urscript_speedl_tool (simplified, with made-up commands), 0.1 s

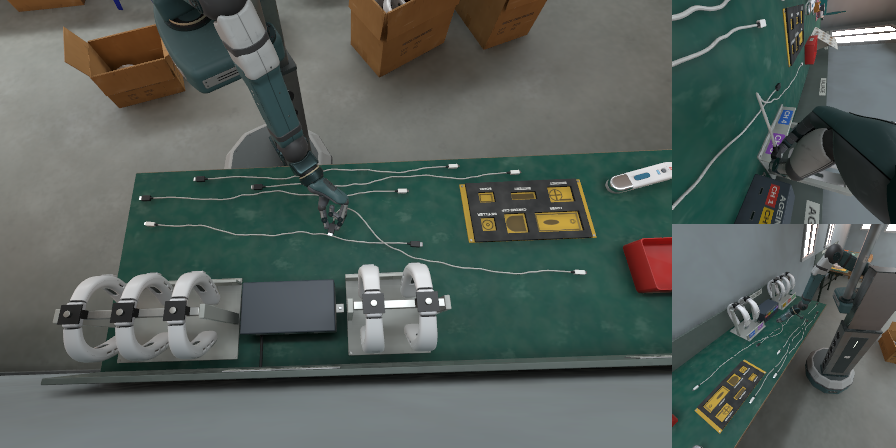R -40 896 312, -11 71 -70, 98 -3 -18, 5, tips 14 34 125, 15 62 126, 6 45 63. Base. Camera 989, -3 94 33, 100 3 0

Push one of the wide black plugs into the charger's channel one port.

speedl(in_tool([0.000, 0.000, 0.000, 0.00, 0.00, 0.00]), a=5)
rq_move(255)
set_thumb([0.000, 0.000, 0.000])
set_index([0.000, 0.000, 0.000])
set_middle([0.000, 0.000, 0.000])
set_base([0.279, 0.005, 0.40])
